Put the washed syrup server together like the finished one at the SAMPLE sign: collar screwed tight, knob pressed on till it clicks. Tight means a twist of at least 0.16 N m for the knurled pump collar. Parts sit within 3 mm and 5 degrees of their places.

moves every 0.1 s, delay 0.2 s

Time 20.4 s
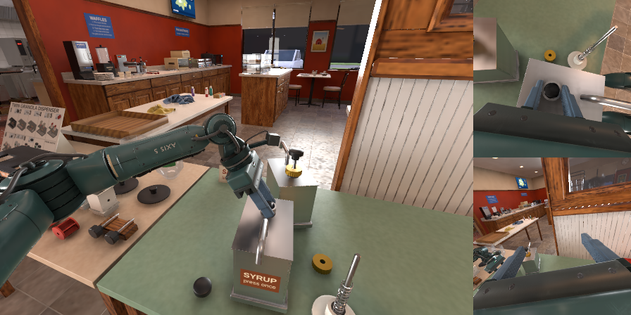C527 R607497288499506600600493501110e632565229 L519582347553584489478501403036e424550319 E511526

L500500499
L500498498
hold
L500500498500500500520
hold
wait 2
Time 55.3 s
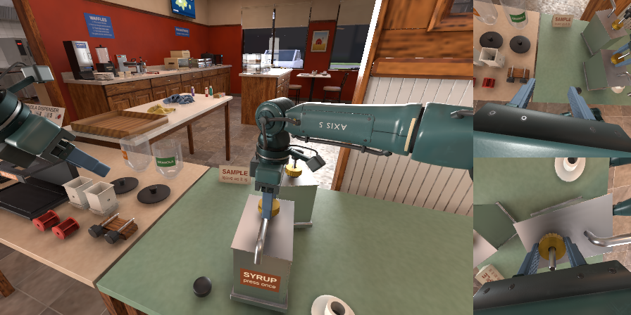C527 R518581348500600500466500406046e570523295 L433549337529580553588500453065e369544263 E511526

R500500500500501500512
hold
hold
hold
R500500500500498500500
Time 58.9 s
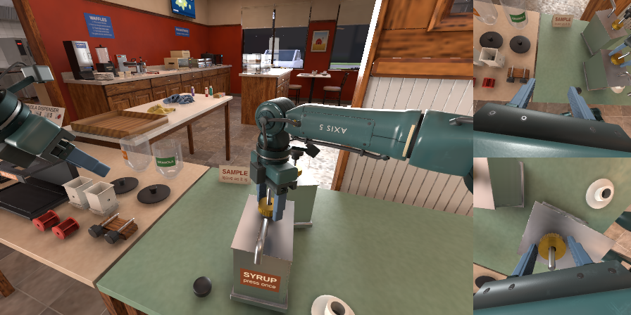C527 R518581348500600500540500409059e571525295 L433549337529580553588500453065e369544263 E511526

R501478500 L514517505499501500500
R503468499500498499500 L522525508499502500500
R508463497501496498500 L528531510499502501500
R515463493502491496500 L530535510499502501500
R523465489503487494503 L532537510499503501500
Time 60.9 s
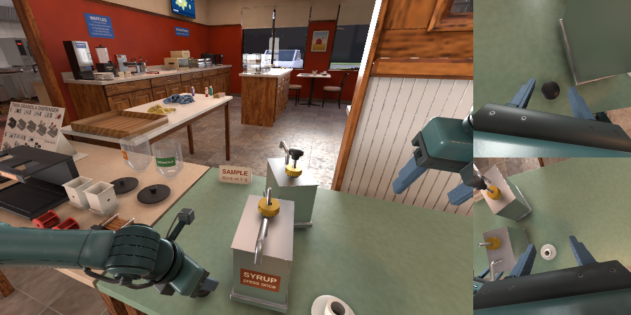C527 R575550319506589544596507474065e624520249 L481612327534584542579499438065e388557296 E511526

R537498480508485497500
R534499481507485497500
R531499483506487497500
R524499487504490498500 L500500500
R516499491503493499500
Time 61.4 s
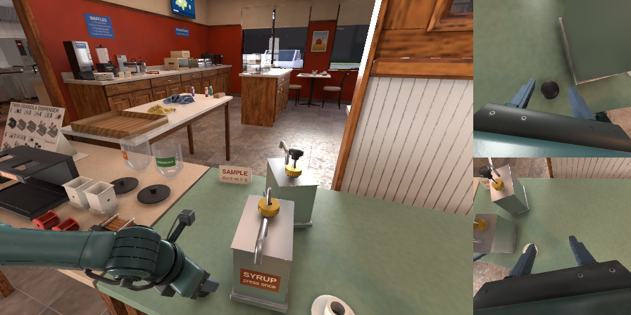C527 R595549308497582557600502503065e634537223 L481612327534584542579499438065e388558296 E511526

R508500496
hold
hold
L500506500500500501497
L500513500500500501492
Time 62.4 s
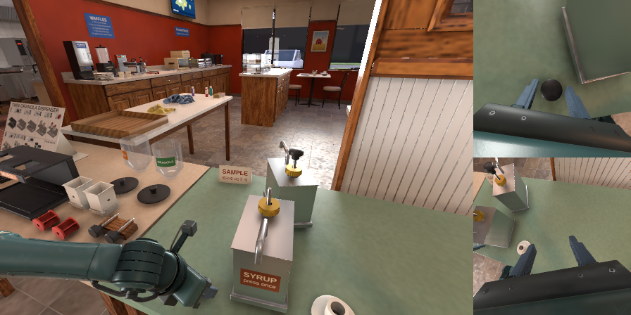C527 R602549305493580560599500511065e634543214 L481621327533584542579500438053e389562296 E511526

hold
hold
L500500500500500500460
L500500500500500500460
L500500500500500500460
L499500500500500500460
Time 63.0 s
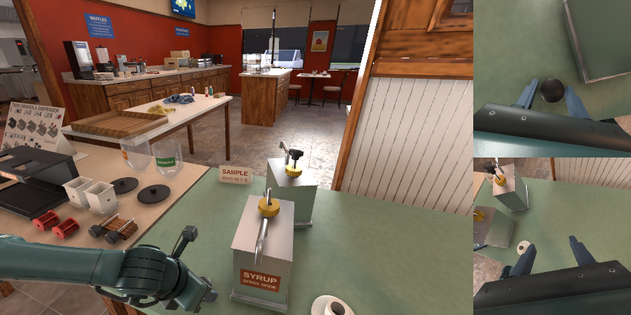C527 R602549305493580560599500511065e634543214 L481622327533584542579500438048e389562297 E511526

L499500500500500500490
L500500500500500500490
L501500500500500500490
hold
hold
hold
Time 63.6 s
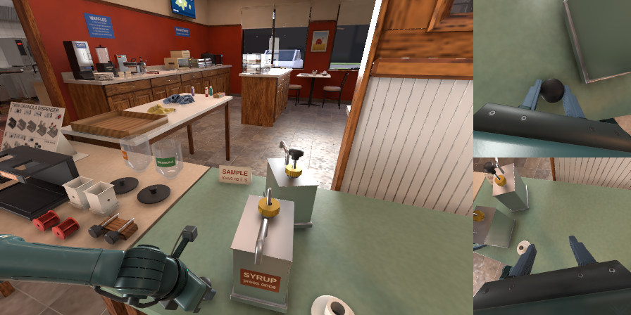C527 R602549305493580560599500511065e634543214 L481622327533584542579500438040e389562296 E511526

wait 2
L500489500
L500478501
L501467505
L502460511500501500500
L503455516500502499500
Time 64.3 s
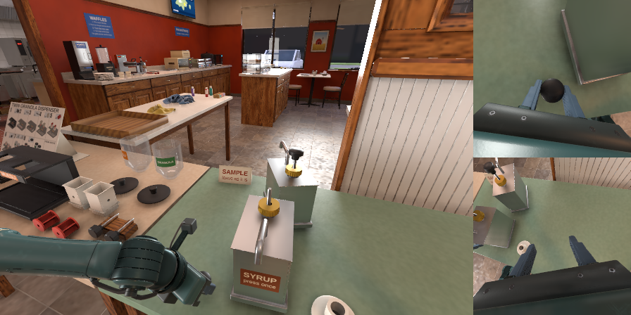C527 R602549305493580560599500511065e634543214 L481616327533584542579500438040e389560296 E511526

L503454520500502499500e502478504
L503453522500502500500e504477506
Re500500499 L505454521500502500500e507480507
L508456519500502500500e509483509
L512459516500502500500e514484512
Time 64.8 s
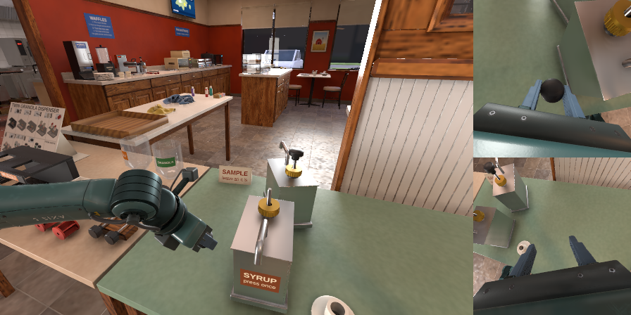C527 R602549305493580560599500511065e634543214 L483591337535584541577500436040e389549298 E511526

L520463512500502500500e520484516
L527467508500502500500e527484519
L535473504500502500500e531484520
L541477501501502499500
L540482498
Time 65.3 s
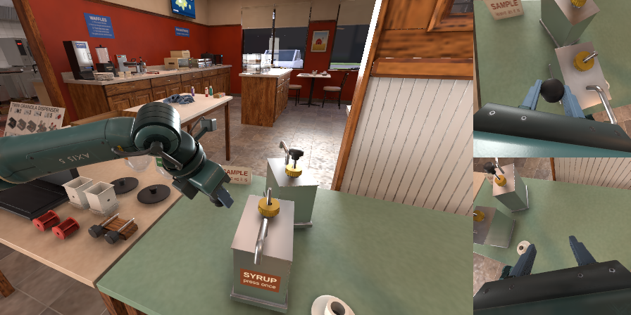C527 R602549305493580560599500511065e634543214 L493570344536585539574500433040e399539306 E511526

L535486497500501500500
L526489499
L516493499500501500500
L508496499
hold
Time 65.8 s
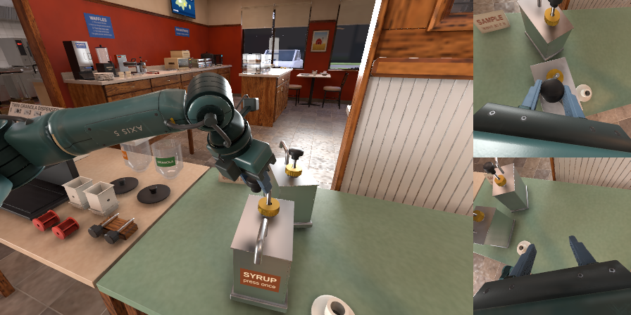C527 R601549305493580560599500511065e634543214 L511562343537585539573500431040e417533315 E511526

hold
hold
hold
L506501506
L513502512
L515503513
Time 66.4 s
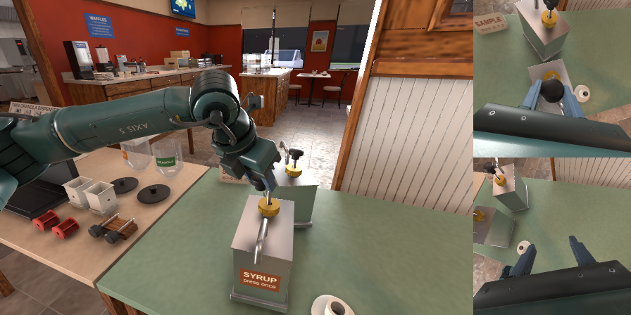C527 R602549305493580560599500511065e634543214 L514561344537584539572500431040e420532316 E511526

L513503512
L508504508
L503507503
L500508501
L499509500
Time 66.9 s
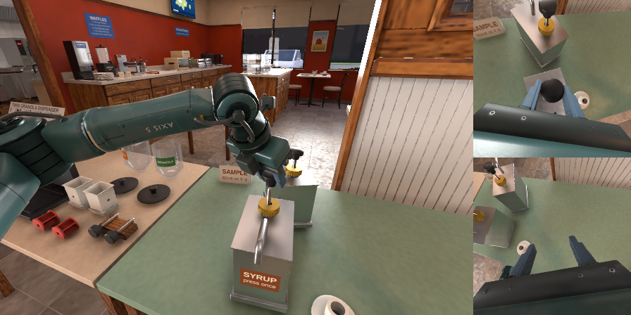C527 R602549305493580560599500511065e634543214 L519563349537584539572500431040e426533318 E511526

L500510499
L500516499
L499521500
L499525500
L498523499
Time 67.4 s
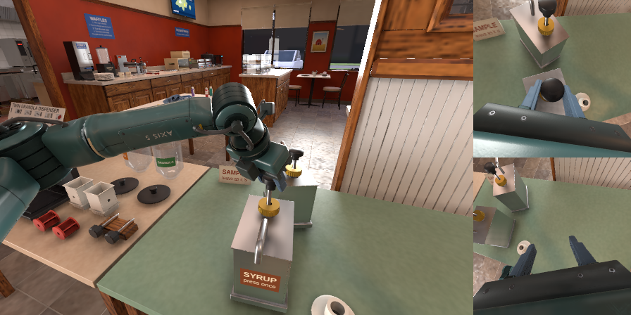C527 R602549305493580560599500511065e634543214 L520565349539583541572500431041e425535318 E511526

hold
L500513501
hold
L500511501
L500506501
L500498501
L500491501
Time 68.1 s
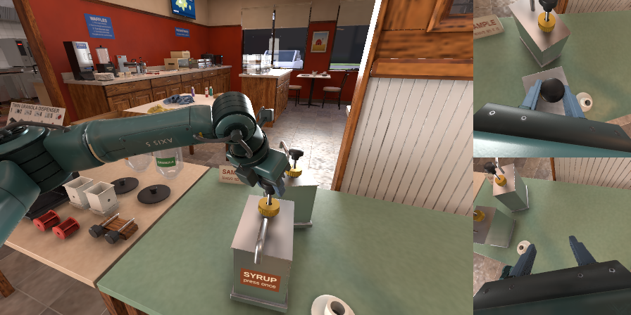C527 R602549305493580560599500511065e634543214 L519568349538583541572501431040e424536318 E511526

L500483501
L500480501
L501484500
L500491500
hold
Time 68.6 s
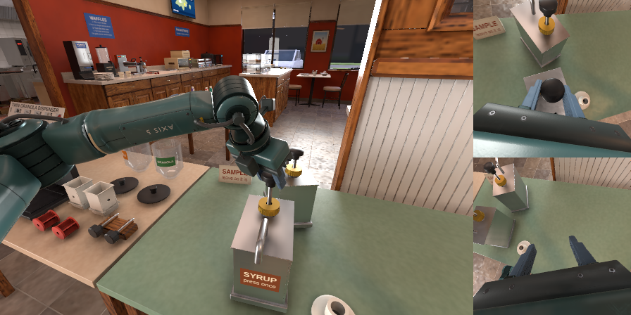C527 R602549305493580560599500511065e634543214 L519563349537585539572500431040e426533318 E511526

L500496500
hold
L500498500
L500505500
L500512500
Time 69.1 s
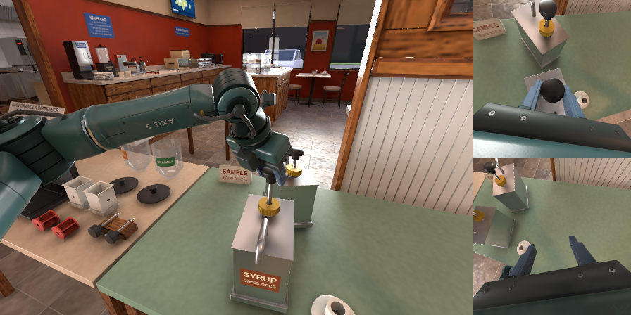C527 R602549305493580560599500511065e634543214 L519561349536585539572500431040e426532317 E511526

L500518499e496505500
L500518500
L500510500
L500504500
hold
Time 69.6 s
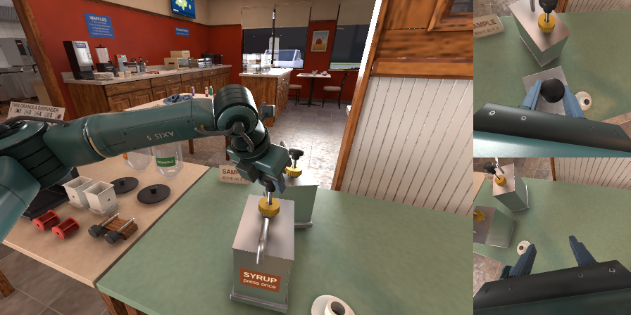C527 R602549305493580560599500511065e634543214 L519567349537584539572500431040e425535318 E511526

hold
hold
hold
L500501500500500500521
hold
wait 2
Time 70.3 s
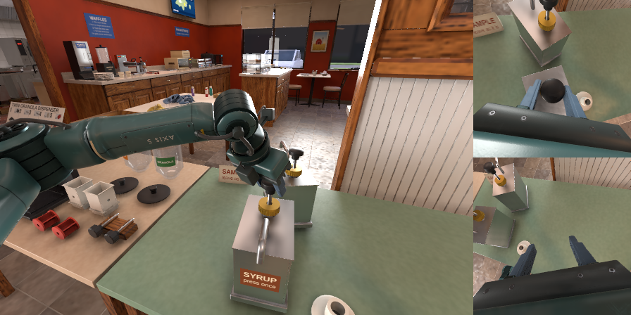C527 R602549305493580560599500511065e634543214 L519568349537584539572500431048e425535318 E511526

hold
hold
L498496498500500500505
L495489495
L492482492500500500510
L490475489
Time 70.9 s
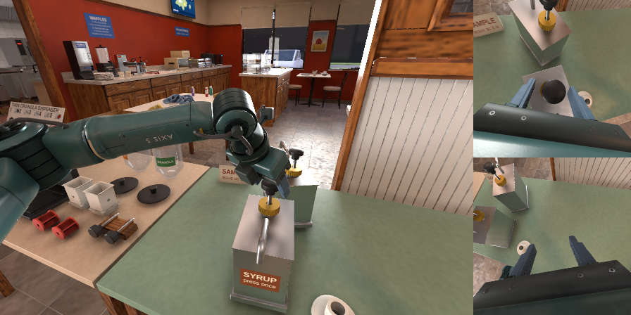C527 R602549305493580560599500511065e634543214 L519567348537584539572500431066e425535318 E511526

L488469487500500500507
L487466486
L487468487499500500505
L489472489
L492478492
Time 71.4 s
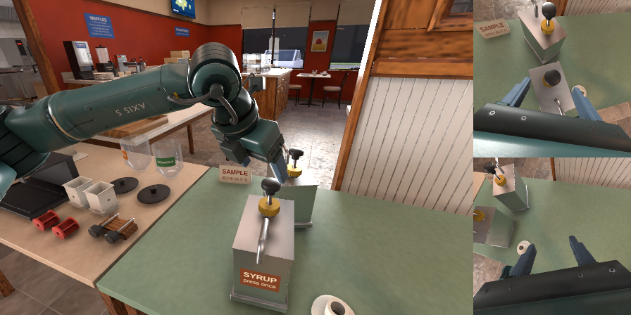C527 R602549305493580560599500511065e634543214 L512552342537584539573500431086e420528315 E511526

L495485495
L497492497
L499496499
hold
hold
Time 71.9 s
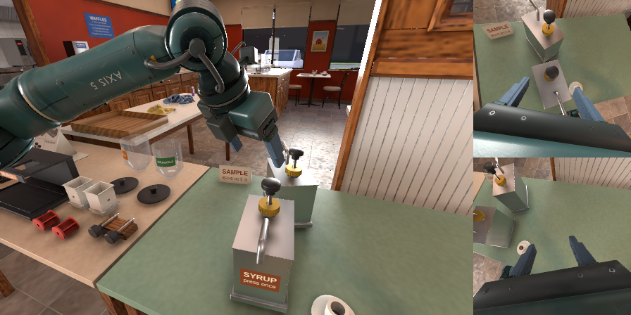C527 R602549305493580560599500511065e634543214 L509543338537585539573500431087e418524313 E511526

hold
hold
hold
hold
hold
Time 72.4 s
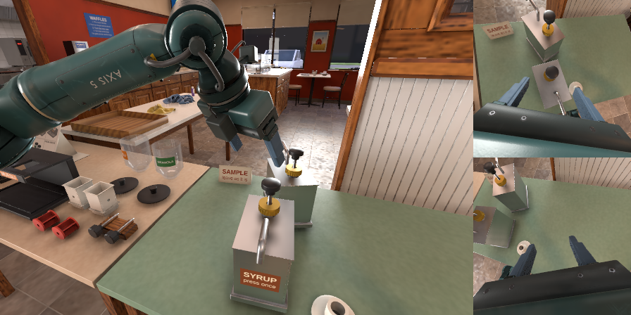C527 R602549305493580560599500511065e634543214 L509543338537585539573500431087e418524313 E511526

hold
hold
hold
hold
hold
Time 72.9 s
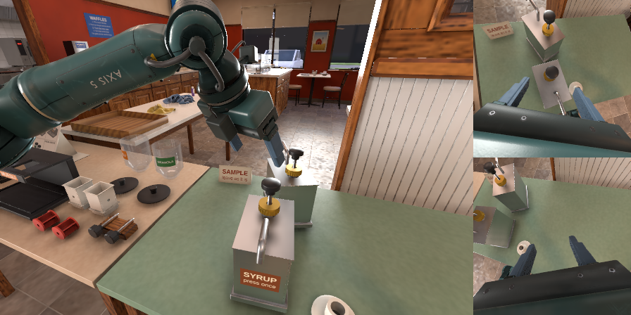C527 R602549305493580560599500511065e634543214 L509543338537585539573500431087e418524313 E511526

done
